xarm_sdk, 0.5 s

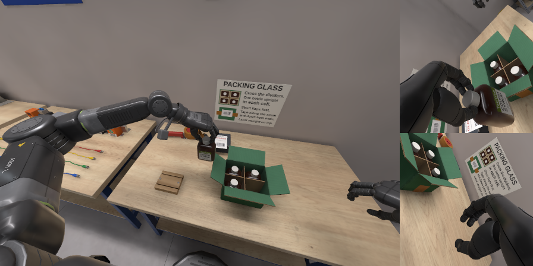R 342 -401 251, 33 -7 -94, 71 67 20, 31, tips 15 23 125, 24 69 125, 6 70 125, -10 40 66, -21 40 59. L 456 82 300, 28 -19 -94, -13 97 -23, 25, tips 15 -24 124, 24 -63 125, 6 -64 125, -10 -42 56, -22 -42 51. Base. Head 13 40. Camera 75 19 655, 74 18 -64, 23 -97 0
right.set_servo_cartesian([341.5, -401.3, 250.9, 168.0, 15.7, 130.2])
right.set_gripper_position(276)
right.move_thumb(14.6, 23.4, 124.5)
right.move_index(23.9, 69.4, 125.1)
right.move_middle(5.8, 69.6, 125.0)
right.move_ring(-9.8, 40.0, 66.2)
right.move_little(-21.1, 39.6, 59.2)
left.set_servo_cartesian([455.9, 82.1, 299.6, -166.5, 14.0, -169.2])
left.set_gripper_position(218)
left.move_thumb(14.7, -24.1, 124.4)
left.move_index(24.4, -63.2, 125.3)
left.move_middle(6.4, -64.3, 125.0)
left.move_ring(-10.3, -42.0, 56.1)
left.move_little(-21.8, -41.8, 51.4)
base.move(0.0, 0.0, 0.0)
head.move(13.4, 39.9)

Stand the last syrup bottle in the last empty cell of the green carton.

right.set_servo_cartesian([341.6, -402.1, 251.5, 168.0, 15.8, 130.2])
right.move_thumb(14.7, 23.5, 124.5)
right.move_index(23.8, 69.5, 125.9)
right.move_middle(5.8, 69.7, 124.9)
right.move_ring(-9.8, 39.9, 66.2)
right.move_little(-20.9, 39.6, 59.2)
left.set_servo_cartesian([429.4, -42.6, 306.7, -166.0, 14.0, -169.6])
left.set_gripper_position(88)
left.move_thumb(16.2, -46.5, 118.1)
left.move_index(22.5, -52.7, 121.8)
left.move_middle(5.5, -54.6, 121.2)
left.move_ring(-10.5, -42.2, 55.8)
left.move_little(-21.4, -41.8, 51.4)
head.move(13.3, 39.9)
